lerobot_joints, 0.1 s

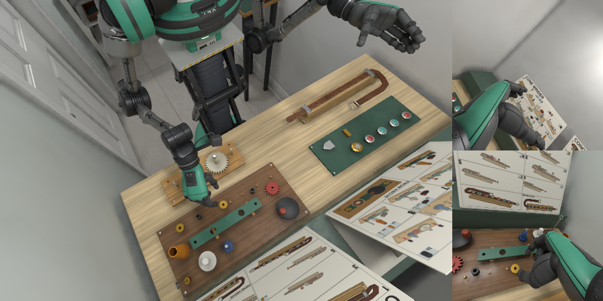R joints 7 22 -6 115 9 -78 53, 504 -250 117, 20 27 -94, 84 -54 2, 21, tips 15 22 124, 16 72 126, 6 44 74, -10 40 66, -21 39 59. L joints 3 -1 16 140 19 -55 74, 486 260 391, 80 -60 -5, -60 -80 -2, 96, tips 15 12 123, 21 -106 124, 4 -106 125, -13 -107 122, -28 -104 102. Torso joints 397. Base. Camera 684 -247 770, -40 14 -91, 51 86 -9
{"right_j1.pos": 7.2, "right_j2.pos": 22.5, "right_j3.pos": -5.8, "right_j4.pos": 114.8, "right_j5.pos": 9.0, "right_j6.pos": -77.8, "right_j7.pos": 52.7, "right_grip.pos": 21, "right_thumb_x.pos": 14.9, "right_thumb_y.pos": 22.2, "right_thumb_z.pos": 124.3, "right_index_x.pos": 15.5, "right_index_y.pos": 71.9, "right_index_z.pos": 125.8, "right_middle_x.pos": 6.5, "right_middle_y.pos": 43.7, "right_middle_z.pos": 74.0, "right_ring_x.pos": -9.8, "right_ring_y.pos": 40.4, "right_ring_z.pos": 66.2, "right_little_x.pos": -20.9, "right_little_y.pos": 39.3, "right_little_z.pos": 59.4, "left_j1.pos": 2.7, "left_j2.pos": -1.2, "left_j3.pos": 16.2, "left_j4.pos": 140.3, "left_j5.pos": 19.2, "left_j6.pos": -55.3, "left_j7.pos": 73.9, "left_grip.pos": 100, "left_thumb_x.pos": 15.1, "left_thumb_y.pos": 12.0, "left_thumb_z.pos": 123.1, "left_index_x.pos": 21.1, "left_index_y.pos": -105.6, "left_index_z.pos": 124.2, "left_middle_x.pos": 4.0, "left_middle_y.pos": -106.2, "left_middle_z.pos": 125.3, "left_ring_x.pos": -12.6, "left_ring_y.pos": -106.9, "left_ring_z.pos": 121.5, "left_little_x.pos": -28.1, "left_little_y.pos": -104.4, "left_little_z.pos": 102.2, "t1.pos": 397.4, "forward.pos": 0.0, "left.pos": 0.0, "turn_left.pos": 0.0}

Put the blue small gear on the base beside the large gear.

{"right_j1.pos": 16.0, "right_j2.pos": 20.6, "right_j3.pos": -6.9, "right_j4.pos": 103.3, "right_j5.pos": 5.1, "right_j6.pos": -76.9, "right_j7.pos": 56.0, "right_grip.pos": 21, "right_thumb_x.pos": 15.0, "right_thumb_y.pos": 22.2, "right_thumb_z.pos": 124.3, "right_index_x.pos": 15.5, "right_index_y.pos": 72.0, "right_index_z.pos": 125.8, "right_middle_x.pos": 6.5, "right_middle_y.pos": 43.1, "right_middle_z.pos": 74.1, "right_ring_x.pos": -9.9, "right_ring_y.pos": 40.4, "right_ring_z.pos": 66.0, "right_little_x.pos": -21.4, "right_little_y.pos": 39.3, "right_little_z.pos": 58.7, "left_j1.pos": 2.7, "left_j2.pos": -1.2, "left_j3.pos": 16.2, "left_j4.pos": 140.2, "left_j5.pos": 19.3, "left_j6.pos": -55.2, "left_j7.pos": 73.9, "left_grip.pos": 100, "left_thumb_x.pos": 15.0, "left_thumb_y.pos": 12.0, "left_thumb_z.pos": 123.1, "left_index_x.pos": 21.1, "left_index_y.pos": -105.6, "left_index_z.pos": 124.2, "left_middle_x.pos": 4.0, "left_middle_y.pos": -106.2, "left_middle_z.pos": 125.3, "left_ring_x.pos": -12.6, "left_ring_y.pos": -106.9, "left_ring_z.pos": 121.5, "left_little_x.pos": -28.1, "left_little_y.pos": -104.4, "left_little_z.pos": 102.2, "t1.pos": 397.7, "forward.pos": 0.1, "left.pos": 0.1, "turn_left.pos": 0.0}
